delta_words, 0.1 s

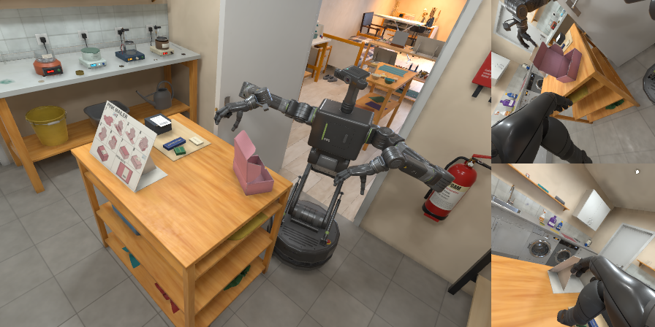R -20 654 1140, -41 88 -25, -85 -46 -24, 74, tips 15 2 125, 24 91 126, 7 91 125, -10 40 66, -21 39 60. L 553 785 925, -13 97 -22, 90 2 -44, 96, tips 15 12 123, 21 -105 124, 4 -106 125, -12 -107 122, -28 -103 103. Base. Camera 1807, 7 60 79, 99 -11 0

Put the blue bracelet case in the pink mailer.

R left 40 down 28 away 30 cw 7 tipright 4t500501500i500500500m500500500r500500500l500500500 L right 0 close 1t500500500i500500500m500500500r500500500l500499500 B500500500
